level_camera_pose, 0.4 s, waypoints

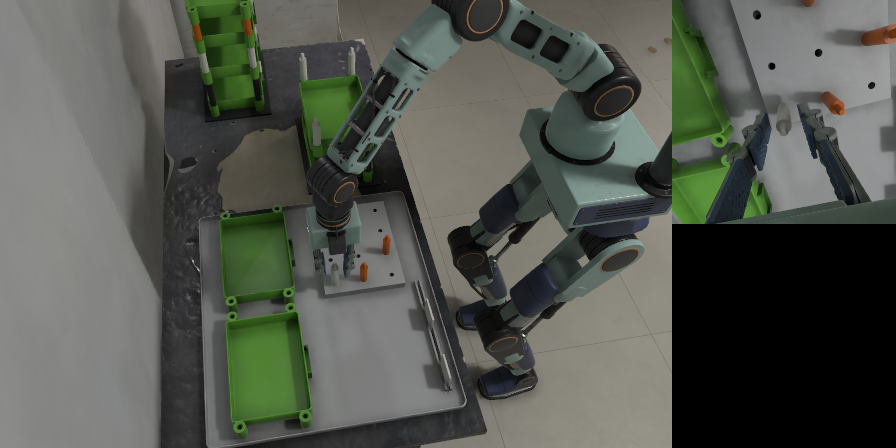R -15 1051 681, 0 100 1, 99 0 16, 38. Base. Camera 1128, -1 80 60, 100 1 0
R496763420500600501599500516038 B500500500

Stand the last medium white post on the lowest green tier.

R496763420500600501599500516000
